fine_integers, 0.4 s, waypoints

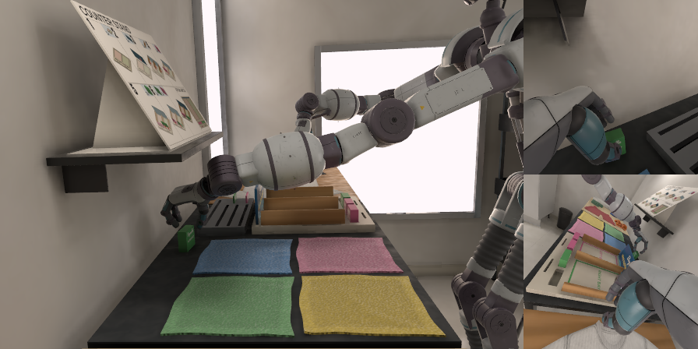R 664 -318 178, 1 0 -100, 34 94 0, 25, tips 21 35 153, 30 81 155, 6 81 155. L 1030 243 84, 14 -47 -87, -97 11 -21, 46, tips 21 -25 154, 29 -91 155, 6 -91 155. Base. Camera 724 1413 434, 7 -98 -18, -100 -6 -4
66416,-31751,17825,5468,30884,4,2484,2110,3546,15298,2963,8061,15470,553,8079,15464,103041,24271,8367,18486,-21797,6763,4573,2138,-2480,15354,2941,-9083,15473,579,-9104,15471,0,0,0

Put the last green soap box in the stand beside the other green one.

66413,-31700,17806,5463,30890,-3,2477,2128,3551,15300,2960,8154,15476,556,8087,15461,103111,24568,5994,19534,-22766,6081,4574,2159,-2419,15349,2940,-9087,15471,581,-9137,15466,-4,21,0
